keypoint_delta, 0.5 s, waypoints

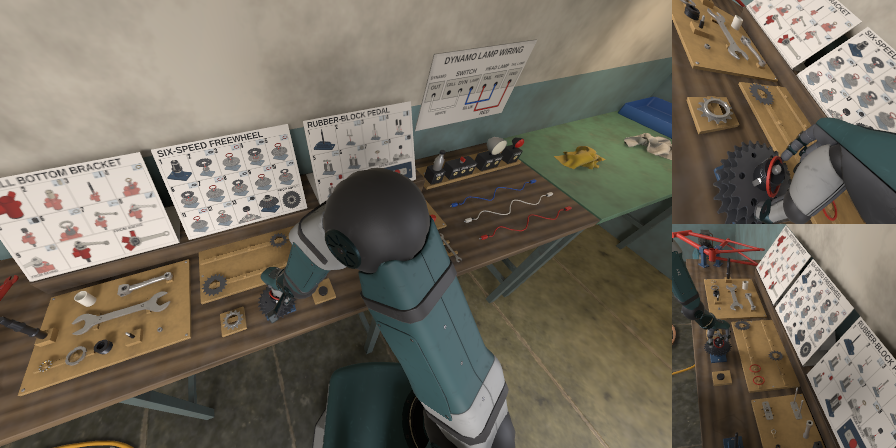R -169 718 342, -1 100 1, -72 -2 69, 40, tips 15 9 125, 16 84 125, 6 44 74. Base. Camera 796, 0 77 64, 100 0 0

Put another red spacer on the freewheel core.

R496500496504500497497500502t500500500i500500500m500499499 B500500500
